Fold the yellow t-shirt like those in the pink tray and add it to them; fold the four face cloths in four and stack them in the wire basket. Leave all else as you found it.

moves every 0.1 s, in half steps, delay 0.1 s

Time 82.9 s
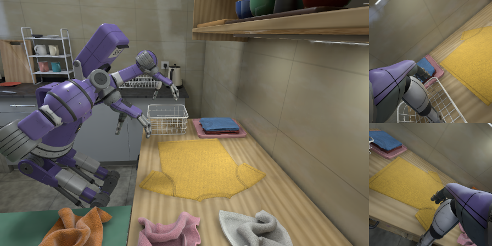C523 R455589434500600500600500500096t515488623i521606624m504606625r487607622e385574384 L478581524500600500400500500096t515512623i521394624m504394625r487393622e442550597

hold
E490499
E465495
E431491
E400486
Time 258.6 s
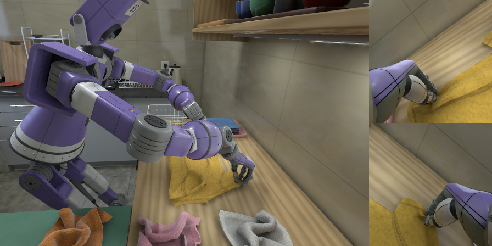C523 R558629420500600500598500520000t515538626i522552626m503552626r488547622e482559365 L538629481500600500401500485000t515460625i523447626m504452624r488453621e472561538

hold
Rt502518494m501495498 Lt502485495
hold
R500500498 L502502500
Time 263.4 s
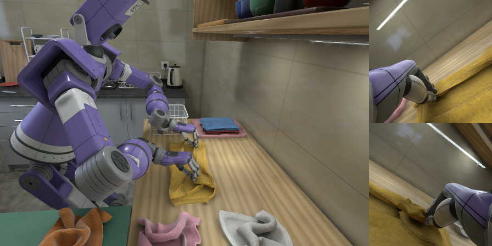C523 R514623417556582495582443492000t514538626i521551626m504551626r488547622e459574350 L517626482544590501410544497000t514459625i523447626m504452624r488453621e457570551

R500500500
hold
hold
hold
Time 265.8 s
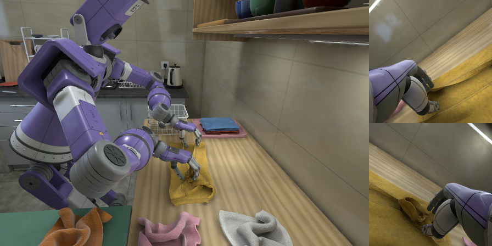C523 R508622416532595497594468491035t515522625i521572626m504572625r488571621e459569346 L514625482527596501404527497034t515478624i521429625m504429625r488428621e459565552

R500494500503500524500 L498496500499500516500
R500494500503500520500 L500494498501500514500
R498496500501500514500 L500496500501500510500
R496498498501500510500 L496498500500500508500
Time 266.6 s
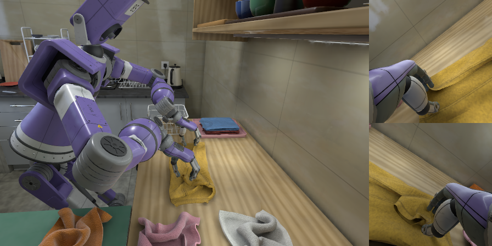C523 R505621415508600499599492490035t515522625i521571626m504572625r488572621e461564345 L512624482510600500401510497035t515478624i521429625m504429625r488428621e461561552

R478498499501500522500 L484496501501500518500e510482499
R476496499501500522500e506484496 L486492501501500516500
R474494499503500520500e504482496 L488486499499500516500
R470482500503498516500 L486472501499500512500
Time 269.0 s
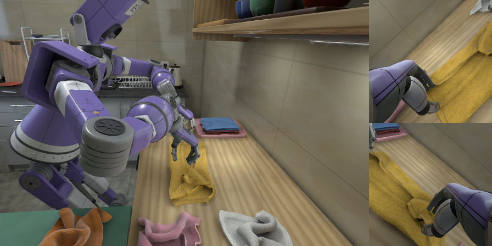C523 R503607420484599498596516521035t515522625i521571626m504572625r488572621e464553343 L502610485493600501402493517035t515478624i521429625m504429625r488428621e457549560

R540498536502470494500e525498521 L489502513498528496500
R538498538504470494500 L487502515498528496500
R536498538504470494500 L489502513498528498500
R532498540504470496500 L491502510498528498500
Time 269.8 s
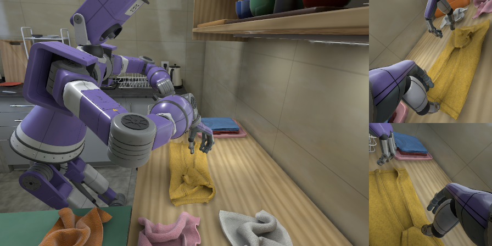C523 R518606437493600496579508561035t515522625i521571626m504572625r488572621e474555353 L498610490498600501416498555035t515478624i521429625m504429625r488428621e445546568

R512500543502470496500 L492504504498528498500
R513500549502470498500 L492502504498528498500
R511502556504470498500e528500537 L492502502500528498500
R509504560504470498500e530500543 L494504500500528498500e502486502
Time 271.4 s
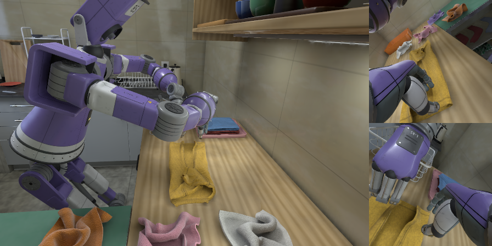C523 R524612485500600500504500600035t515522625i521571626m504572625r488572621e492560394 L493616491500600500482500598035t515478624i521429625m504429625r488428621e446543568

R498524532500486500500 L500506498500514500500
R499520526500488498500 L500504498500512500500
R501516520500490498500 L498504500500508500500
R501508512
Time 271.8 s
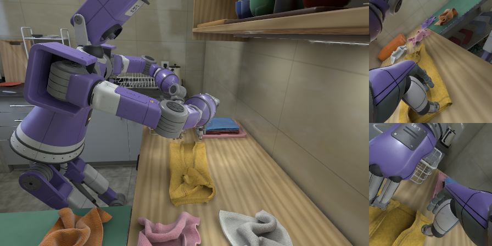C523 R524616492500600500494500600035t515522625i521571626m504572625r488572621e492562403 L493617490500600500492500600035t515478624i521429625m504429625r488428621e448545567

hold
hold
hold
R500506500 L500504500
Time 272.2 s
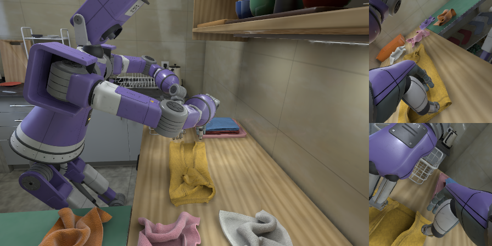C523 R524617493500600500493500600035t515522625i521571626m504572625r488572621e491563406 L493617490500600500493500600035t515478624i521429625m504429625r488428621e448545567

R502510502 L500510500
R502516502 L500518500
R502520504498500500500 L500522500498502500500e506504496
R502522504 L498522500
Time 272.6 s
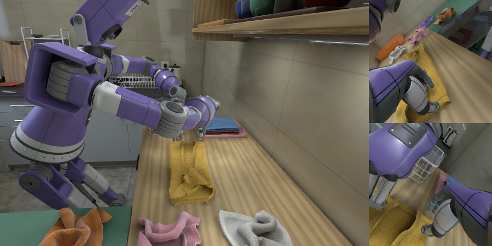C523 R524620493500600500493500600035t515522625i521571626m504572625r488572621e491563406 L493620490500600500493500600035t515478624i521429625m504429625r488428621e448546566

R502522502498500500500 L500522500498500500500
R500524500 L500524500
R500524500 L500522500
R500524500 L500522500
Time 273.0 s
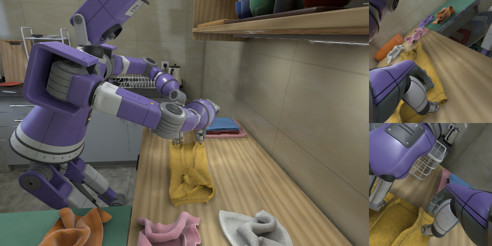C523 R524625493500600498493502600035t515522625i521571626m504572625r488572621e490565409 L493625490500600498493502600035t515478624i521429625m504429625r488428621e449547566

R500522500 L500522500
R500518500 L500518500
R500512500 L500514500
hold
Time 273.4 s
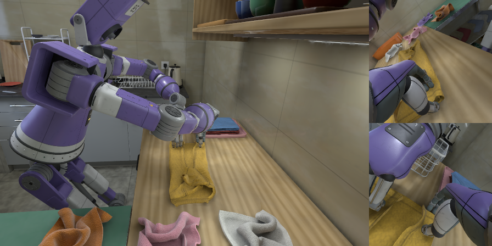C523 R524629493500600498493502600035t515522625i521571626m504572625r488572621e489568410 L493629490500600498493502600034t515478624i521429625m504429625r488428621e450550565

L500506502500500500500
R502506500 Lm500498501
Li500498501
Rt500501499
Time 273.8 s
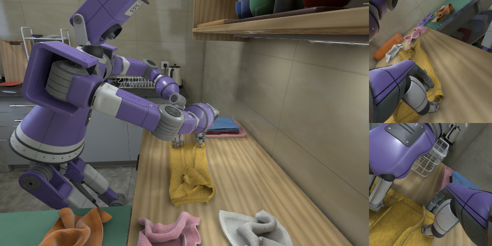C523 R524629494500600498493502600035t515521625i521571626m504572625r488572621e489568410 L493629490500600498493502600034t515478624i521429625m504430625r488428621e449550565

Rt500505500i500497500m500498501r500498500 L500506500t500497500i500501500m500501500r500502500
R502504496t500506500i500494500m500496500r500496500 L500506498t500495500i500505500m500504500r500505500
R502504494t500505500m500495500r500496500 L502506496t500495500
R502506494t500506500i500494500m500494500r500496500 L502506496t500495500i500504500m500504500r500505500
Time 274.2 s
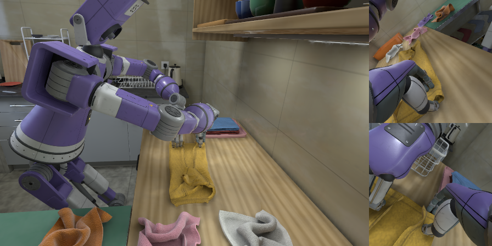C523 R524629493500600498493502600029t515524625i521567626m504569625r488569621e489568410 L493629489500600497493503600028t515475624i521432625m504432625r488431621e450550565

R500506494t500505500i500494500m500495500r500496500 L500506496t500496500i500505500m500504501r500505500
R500506494t500505500i500494500m500495500r500496500 L500506496t500496500i500505500m500504501r500505500
R502506494t500506500i500494500m500495500r500496500 L502506496t500496500i500504500m500504500r500505500
R502506494t500506500i500494500m500495500r500496500 L500508498t500496500i500505500m500505500r500505500
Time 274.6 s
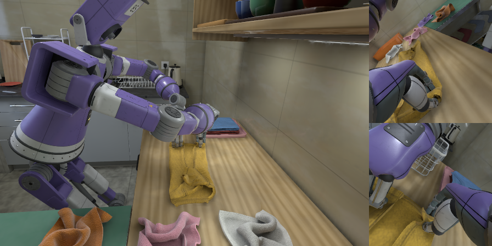C523 R525629492500600498493502600017t515529625i521560626m504562625r488563621e489568408 L493629488500600498493502600016t515469624i521438625m504438625r488438621e451550564

Rt500506500i500493500m500495500r500496500 L500506498t500496500i500504500m500504500r500505500
R500506496t500507499i500493499m500494499r500496500 L500506496t500495500i500504500m500504500r500505500
R500506494t500503499i500492499m500494500r500496500 L502508496t500495500i500505500m500504500r500505500
R502506492i500492498m500495500r500496500 L500508496t500495500i500504500m500504500r500505500
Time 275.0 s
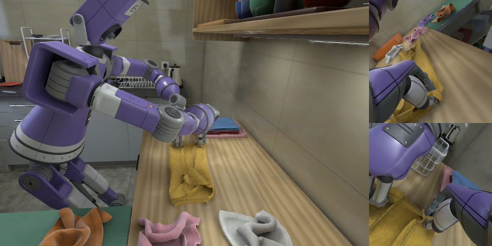C523 R525629491500600498493502600007t515532625i521554626m504556625r488558621e489568407 L493629487500600498493502600007t515465625i521444625m504443625r488444622e452551563

Rm500495500r500496500 L500506498t500494499i500504500m500504500r500505500
R502506494i499497499m500494499r500496500 Lt500493499i500505500m500504500r500505500
Rm500494499r500495500 Lt500497499i500505500m500504500r500505500
Rt500505499i499496499m500498499r500493500 Li500502500m500505500r500504500
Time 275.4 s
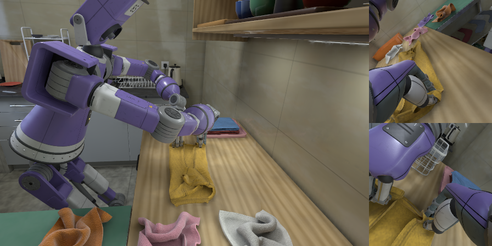C523 R525629490500600499493501600006t515531625i521552626m504551626r488554622e489568407 L493629486500600498493502600003t515465625i521447626m504446625r488450622e452550563

Rt501510498i500493498m501498499r500494500 L500508502i500500499m500505500
Rt501515496i499490497m501497498 Lm500503500
Rt501515496m501496498 Lt501491498i499505499m500501499
Rt501515496m500495498 Lt501487496i499508498m500502498
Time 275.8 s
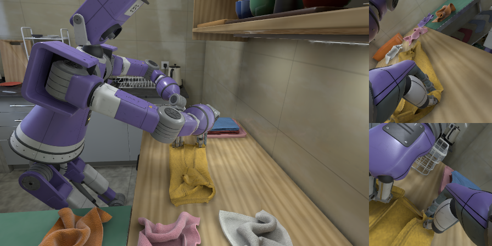C523 R525629490500600499493501600004t515532625i521551626m504551626r488548622e489568407 L493629486501600498493502600003t515466625i521447625m504449626r488452622e452550563

Ri499491497 Lt502484495i499510497m500503498
Lt502483495
Ri500490496
Rt501516495
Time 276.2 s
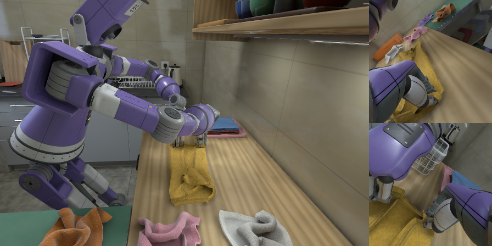C523 R525629490500600499493501600004t515532625i521550626m504551626r488548622e489568407 L493629486501600498493502600002t514466625i521450626m504449625r488452622e452551563

R502502498 L500502502
R502492496502500500500i499491497m501494498 L498492500504500500500
R502480494504500500500e505488486 L498482498
R504470494506500500500i498492497e507484484 L498472496504500502500
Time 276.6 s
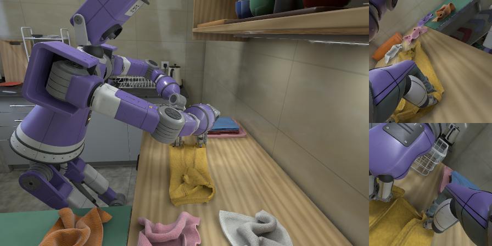C523 R525627490500600499493501600003t515532625i522549625m504551626r488548622e489568406 L493628486501600499493501600002t514466625i521450626m504448625r488452622e452550563

R502470496 L500470496506500502500i499508497
R502476496504500502500 L498472496
R502480498m500495497 L498482496504500500500
R502492500502500500500 L500492500
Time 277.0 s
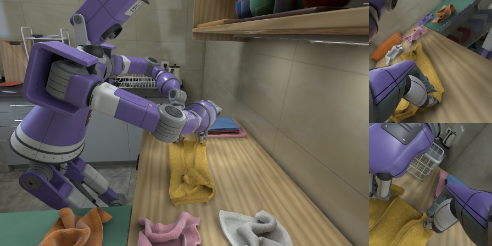C523 R525622489500600503493497600003t515532625i521550626m504550627r488547622e490565403 L493622485500600503493497600002t514466625i521450626m504448625r488452622e453546563

R500498500
hold
hold
hold
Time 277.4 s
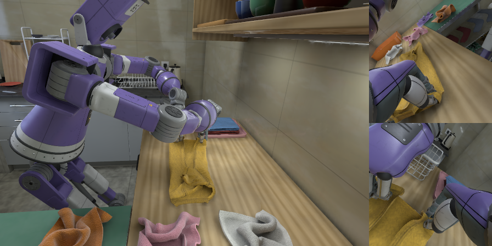C523 R525621489500600503493497600003t514532625i521550626m504550626r488547622e490565402 L493621485500600503493497600002t514466625i521450626m504448625r488452622e453546563

R500492498 L500492498e502492500
R500482496502500500500 L498484494e502484502
R500476494504500500500 L500476492
R499474490504500502500 L499472490
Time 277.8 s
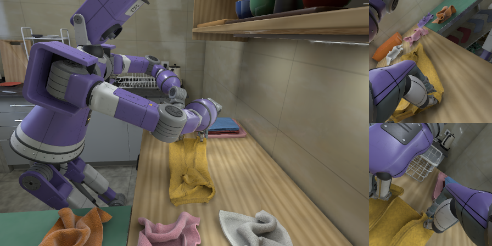C523 R525618488500600504493496600003t515532625i521550626m504551626r488547622e491564401 L492619484500600503493497600002t514466625i521450626m504448625r488452622e453544563

R501468486504500502500 L499468488502500500500
R501464484504500500500 L501464484504500502500
R501460480504500500500 L501460478504500502500
R503456472506500502500 L501454472504500500500
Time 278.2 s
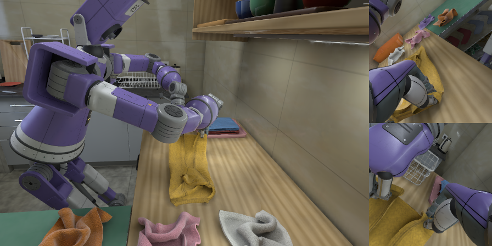C523 R525611485500600507493493600003t514532625i521550626m504551626r488547622e491563397 L493612482500600505493495600002t514466625i521450626m504448625r488452622e455541563

R502452466508498502500 L502452464504500500500
R502452460508498500500 L504452458504500500500e533468472
R504452452506500500500 L503452450506500502500
R503456446506500502500e491482446 L503454446506500502500
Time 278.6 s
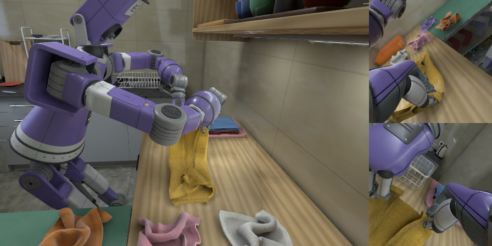C523 R526600476500599513493487599003t514532625i521550626m504551626r488547622e490559385 L493600472499600509493491599002t514466625i521450625m504448625r488452622e462534556

R503458442508500502500e489484444 L503458440506500500500
R505462438508500502500 L503462436504500500500
R505468434508500502500 L505468434504500500500
R505474434508500502500 L505474432504500500500
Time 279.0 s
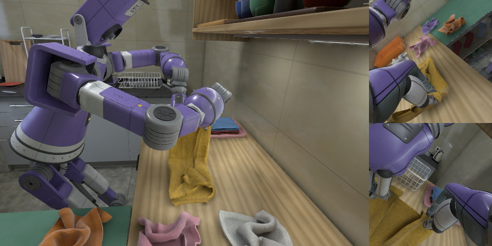C523 R527592465499598518493482598003t514532625i521550626m504551626r488547622e488557376 L494593461499599512493487599002t514466625i521450625m504448625r488452622e469529549

R505482432508500502500 L504480430506500500500e541476430
R504486428508500502500 L504486426506500500500e538478426
R504492424508500502500 L504492424506500502500e534480424
R504498426508500502500 L504496424504500502500
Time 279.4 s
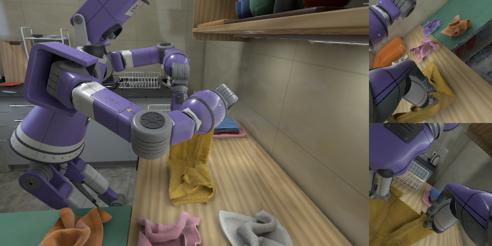C523 R528588450499597524493476597003t514532625i521550626m504551626r488547622e483557365 L495589446499599517493483598002t514466625i521450625m504448625r488452622e478525534

R504506428506500502500 L506504426504500500500
R506510428506500502500 L504510426504500500500
R506516430508500500500 L504516428506500500500
R505522432508500500500e472504469 L504520430e514506421
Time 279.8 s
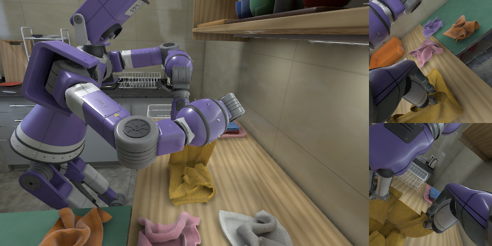C523 R529589435498596529493470595003t514532625i521550626m504551626r488547622e476558357 L496590430498598521493479598002t514466625i521450625m504448625r488453622e484524517

R503528434506500502500 L505526434504500500500
R505532436506498502500 L505532436504500500500
R505538440508498502500 L503538440506500500500e504540430
R503542446508500500500 L503542444506500498500e501556440
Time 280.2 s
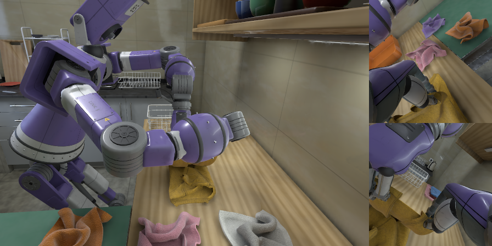C523 R529595421497594535493465593003t514533625i521550626m504551626r488547622e470560351 L497596416498597525494475597002t514466625i521450625m504448625r488453622e486527501

R504546452508500500500 L503546448504500500500e497570444
R502550456506500502500 L504550454504500500500e491574450
R502554460506500502500 L504552460504500500500e487574451
R502552466506500500500 L502552466504500498500e484568457
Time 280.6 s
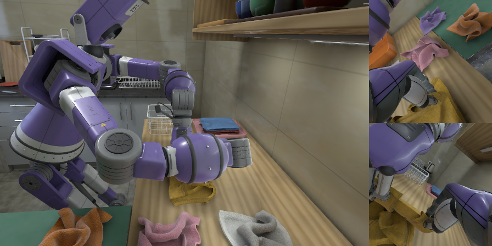C523 R530605411497592540493460591003t514533625i521550626m504551626r488547622e467564350 L498606405498596528494471596002t514466625i521450625m504448625r488453622e486541488

R501550476506500500500 L501550474504500498500e482560463
R501546482506500500500 L501546482504500500500e482550469
R501544486504500502500 L501542488504500500500e483542475
R501540490504500502500 L499540490504500500500
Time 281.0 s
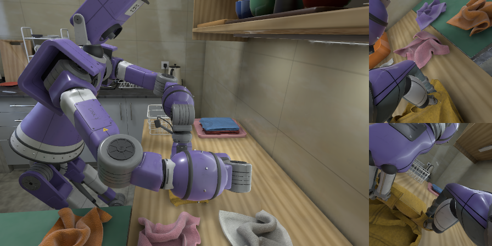C523 R530616406497589545493455589003t514533625i521550626m504551626r488547622e467568352 L498616400497595532494468595002t514466625i521450625m504448625r488453622e482554480

R500534494504500500500 L500534492
R498530498 L500530496502500500500
R500524498502500500500 L500522498
R502518498502500500500 L500518498e494516494
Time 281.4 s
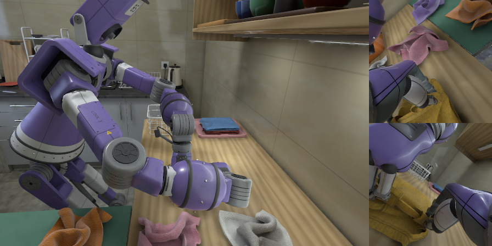C523 R530624405497588547493453588003t514533625i521550626m504551626r488547622e468572356 L498624399497594534494466594002t514466625i521450625m504448625r488453622e479559475

R500510500 L500512500e496514498
Le498506498
hold
hold
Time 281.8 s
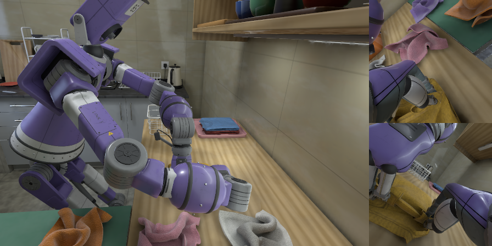C523 R530625405497588548493452588003t514533625i521550626m504551626r488547622e468573357 L498625399498594534494466594002t514466625i521450625m504448625r488453622e478561475

hold
hold
hold
hold
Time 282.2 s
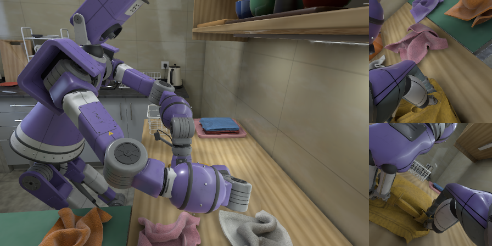C523 R530625405497588547494452588003t514533625i521550626m504551626r488547622e468573357 L498625399497594534494466594002t514466625i521450625m504448625r488453622e478561475

hold
R500500500496500500500t502515496i499491497 L500498500498500498500t502484495i499507497
R500498500492500498500t501507498i500500499m500503499r499508501 L500498498494500498500t501492497i500498500m500496500r499492501
R502496498484500499500t501496499i500514501m500512499r499514501 L500498496490500499500t501505499i500486501m500486501r499482500
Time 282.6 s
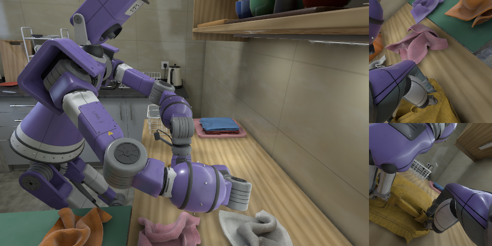C523 R530625404497589546494454589003t514533625i521550626m504551626r488548622e468572357 L498625399498594533493467594002t514466625i521450625m504448625r488452622e478561475

R502494498478500499500t501490500i500520501m500517500r499525502 L500496496486500501500t501511499i500479500m500482500r499479500
R500492498476500499500t501488500i500520499m500515499r500517500 L502496498484500499500t501514500i500480500m500485500r501485500
R500494498476500497500t500492500i500511498m500510499r501508498 L500496496482500499500t500509500i500489499r501491499
R500494498476500497500t500497500i500504499m500505500r501502498 L500496496484500499500t500503500
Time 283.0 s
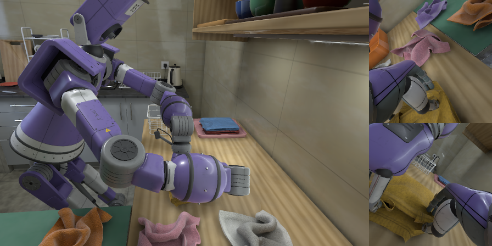C523 R530624403498595531493469595031t515523624i521570626m504568625r487571623e467569354 L498624397499597523493477597033t515477624i521429626m504430625r487430622e479563480

R500494498476500497500 L500496496484500499500i500500499
R500494498476500499500e505476490 L500496496484500499500
R500494498476500499500t500501500 L500496496484500499500
R500496500480500499500 L500496496486500501500
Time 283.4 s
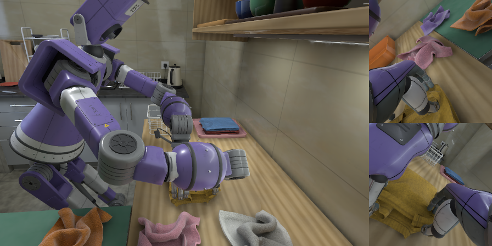C523 R530623402499599513493487599035t515521624i521572625m504572625r488572621e468565351 L498624396500599511493489599035t515478624i521428625m504428626r487428621e479566485

R500496500486500499500 L502498498490500501500
R502498496492500498500 L500498496492500500500
R502498492494500500500 L500498494494500498500
R499500488490500501500 L501500490492500498500
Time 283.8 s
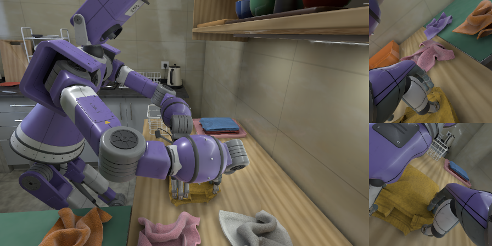C523 R531622401500600503493497600035t515522624i521572625m504572625r488572621e469562351 L498623395500600503493497600035t515478624i521428625m504428626r487428621e479568488

R499500486488500499500 L501500486488500499500
R501500482486500499500 L501500484486500499500
R503500480486500499500 L501498482486500499500
R503500472488500499500 L503498474488500501500
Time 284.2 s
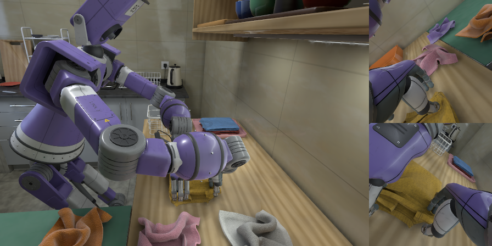C523 R531622398501600494493506600035t515522624i521572625m504572625r488572621e469561350 L498623391501600495493505600035t515478624i521428625m504428626r487428621e478570489

R502500464492500500500 L502498468490500501500
R502496460494500500500 L502494462
R502488464 L502486466
R503472474500500500500 L501472478
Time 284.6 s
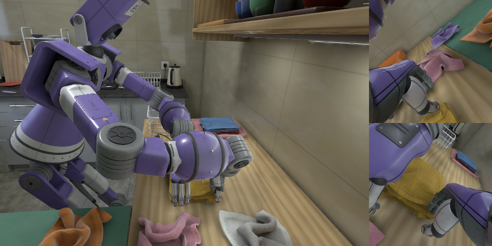C523 R531622390501599489493511599035t515522624i521572625m504572625r488572621e468559349 L499622384500599489493511599035t515478624i521428625m504428626r487428621e476572485

R501460486 L501460490e512474495
R500458498502500500500 L500458498
R500462498 L500464500502500500500
R500470498e500480494 L500470500
